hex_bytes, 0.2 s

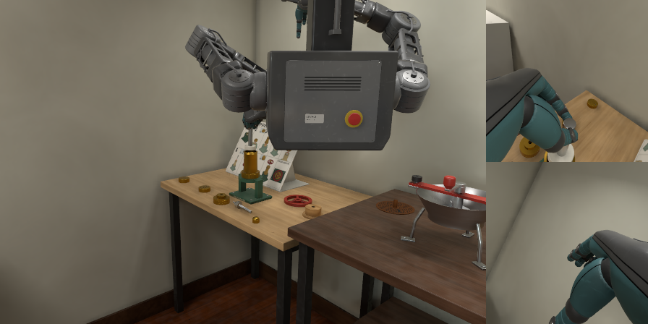R 229 -130 1642, 0 85 52, 20 -51 84, 96, tips 15 -12 123, 21 106 124, 4 106 125, -13 107 122. L 33 258 1579, -10 74 67, 99 0 15, 3, tips 15 -35 124, 16 -61 125, 6 -45 63, -10 -43 56. Base. Camera 564, 0 25 97, 100 0 0

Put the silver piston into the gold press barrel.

8008008008008008000008008008008008008008008008008008008007E88018187EC7FD7EDFFF800800800800800800800800800800800800800800800
